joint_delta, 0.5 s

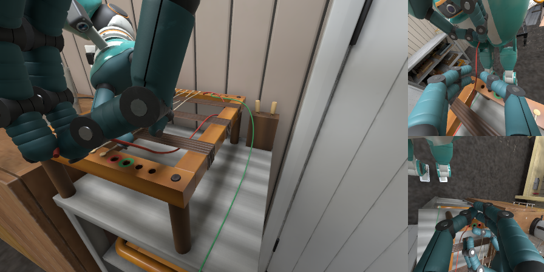R joints 89 28 -57 121 87 -79 14, 264 115 234, -19 44 -88, -2 89 45, 0, tips 0 -6 147, 12 3 148, -12 6 148. L joints 96 62 -101 91 -19 83 120, 341 124 196, -73 -55 -41, -35 81 -47, 14, tips 0 16 146, 12 -15 147, -12 -15 146. Torso joints 453. Base. Head 12 30. Camera 194 19 280, 85 18 -50, 21 -98 0

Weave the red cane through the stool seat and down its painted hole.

Rt500506497i500495498m500495498 L486504497533510463515499t500500500i500499500m500499500 B500500500
